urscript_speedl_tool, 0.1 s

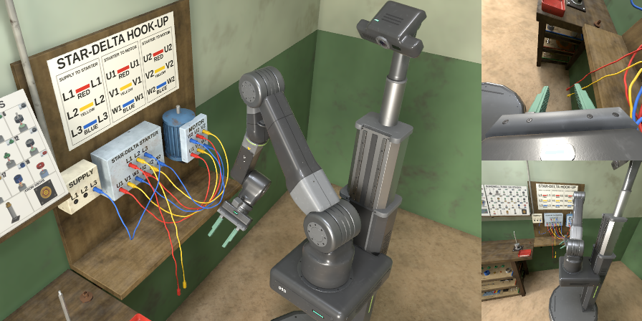R -72 1115 1146, -58 68 -44, -79 -36 49, 50. Base. Camera 1903, 0 57 82, 100 0 0

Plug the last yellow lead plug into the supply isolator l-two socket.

speedl(in_tool([-0.218, -0.008, 0.110, -0.36, 0.42, 0.89]), a=5)
rq_move(140)
set_base([0.000, 0.000, 0.00])
